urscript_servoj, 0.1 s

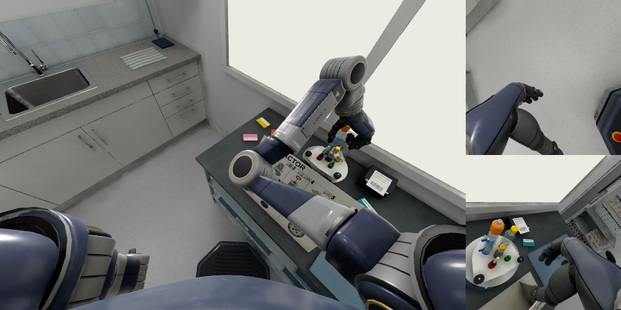R joints -35 68 57 93 -98 -101 48, 445 -334 1172, -2 2 -100, -26 -97 -2, 47, tips 15 16 124, 24 77 126, 6 78 125, -10 40 66, -22 39 60. L joints 96 17 0 22 -6 -34 -33, 29 468 594, -38 -44 -81, -38 -72 57, 96, tips 15 12 123, 21 -106 124, 4 -106 125, -13 -107 122, -28 -104 102. Torso joints 720. Base. Camera 104 4 1570, 57 2 -82, 4 -100 0
servoj([-0.6124, 1.1862, 0.9929, 1.6209, -1.7084, -1.7680, 0.8351]) # right
rq_move(131) # right
set_thumb([0.015, 0.016, 0.124]) # right
set_index([0.024, 0.077, 0.126]) # right
set_middle([0.006, 0.078, 0.125]) # right
set_ring([-0.010, 0.040, 0.066]) # right
set_little([-0.022, 0.039, 0.060]) # right
servoj([1.6797, 0.2981, -0.0082, 0.3923, -0.1133, -0.6016, -0.5732]) # left
rq_move(0) # left
set_thumb([0.015, 0.012, 0.123]) # left
set_index([0.021, -0.106, 0.124]) # left
set_middle([0.004, -0.106, 0.125]) # left
set_ring([-0.013, -0.107, 0.122]) # left
set_little([-0.028, -0.104, 0.102]) # left
set_torso([0.720])
set_base([0.000, 0.000, 0.0000])

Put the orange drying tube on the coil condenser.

halt
